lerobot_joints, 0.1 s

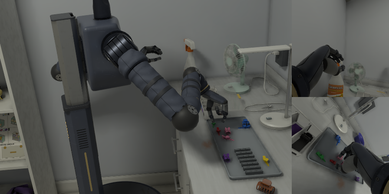R joints 34 43 -59 123 12 -106 70, 449 -235 57, -9 -24 -97, 94 -33 0, 13, tips 15 27 124, 15 67 126, 7 43 74, -10 40 66, -22 39 60. L joints -50 20 8 137 24 27 27, 354 242 231, 89 -43 -13, -32 -40 -86, 15, tips 15 -32 124, 21 -62 125, 4 -62 125, -13 -62 121, -28 -64 109. Torso joints 660. Base. Camera -164 -1438 753, 23 89 -39, 96 -28 -8
{"right_j1.pos": 34.3, "right_j2.pos": 43.4, "right_j3.pos": -58.6, "right_j4.pos": 123.4, "right_j5.pos": 12.1, "right_j6.pos": -106.4, "right_j7.pos": 70.3, "right_grip.pos": 14, "right_thumb_x.pos": 15.0, "right_thumb_y.pos": 27.3, "right_thumb_z.pos": 124.3, "right_index_x.pos": 15.1, "right_index_y.pos": 67.2, "right_index_z.pos": 125.7, "right_middle_x.pos": 6.7, "right_middle_y.pos": 43.5, "right_middle_z.pos": 74.1, "right_ring_x.pos": -10.0, "right_ring_y.pos": 39.9, "right_ring_z.pos": 66.1, "right_little_x.pos": -21.6, "right_little_y.pos": 39.0, "right_little_z.pos": 59.6, "left_j1.pos": -50.0, "left_j2.pos": 19.8, "left_j3.pos": 7.8, "left_j4.pos": 137.1, "left_j5.pos": 24.4, "left_j6.pos": 27.3, "left_j7.pos": 26.8, "left_grip.pos": 15, "left_thumb_x.pos": 14.6, "left_thumb_y.pos": -31.9, "left_thumb_z.pos": 123.8, "left_index_x.pos": 21.4, "left_index_y.pos": -61.5, "left_index_z.pos": 125.3, "left_middle_x.pos": 3.6, "left_middle_y.pos": -61.7, "left_middle_z.pos": 125.2, "left_ring_x.pos": -12.6, "left_ring_y.pos": -62.2, "left_ring_z.pos": 121.2, "left_little_x.pos": -27.6, "left_little_y.pos": -63.6, "left_little_z.pos": 109.4, "t1.pos": 660.2, "forward.pos": 0.0, "left.pos": 0.0, "turn_left.pos": 0.0}

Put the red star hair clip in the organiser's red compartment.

{"right_j1.pos": 34.0, "right_j2.pos": 43.1, "right_j3.pos": -58.9, "right_j4.pos": 122.8, "right_j5.pos": 11.6, "right_j6.pos": -105.9, "right_j7.pos": 70.5, "right_grip.pos": 12, "right_thumb_x.pos": 15.0, "right_thumb_y.pos": 28.8, "right_thumb_z.pos": 123.8, "right_index_x.pos": 15.0, "right_index_y.pos": 64.6, "right_index_z.pos": 125.2, "right_middle_x.pos": 6.6, "right_middle_y.pos": 43.6, "right_middle_z.pos": 73.6, "right_ring_x.pos": -10.0, "right_ring_y.pos": 40.0, "right_ring_z.pos": 66.2, "right_little_x.pos": -21.1, "right_little_y.pos": 39.1, "right_little_z.pos": 58.9, "left_j1.pos": -50.0, "left_j2.pos": 19.8, "left_j3.pos": 7.8, "left_j4.pos": 137.1, "left_j5.pos": 24.4, "left_j6.pos": 27.3, "left_j7.pos": 26.8, "left_grip.pos": 15, "left_thumb_x.pos": 15.2, "left_thumb_y.pos": -31.6, "left_thumb_z.pos": 124.1, "left_index_x.pos": 21.4, "left_index_y.pos": -61.6, "left_index_z.pos": 125.2, "left_middle_x.pos": 3.7, "left_middle_y.pos": -61.8, "left_middle_z.pos": 125.2, "left_ring_x.pos": -12.6, "left_ring_y.pos": -62.2, "left_ring_z.pos": 121.2, "left_little_x.pos": -27.5, "left_little_y.pos": -63.6, "left_little_z.pos": 109.4, "t1.pos": 660.1, "forward.pos": 0.0, "left.pos": -0.1, "turn_left.pos": 0.0}
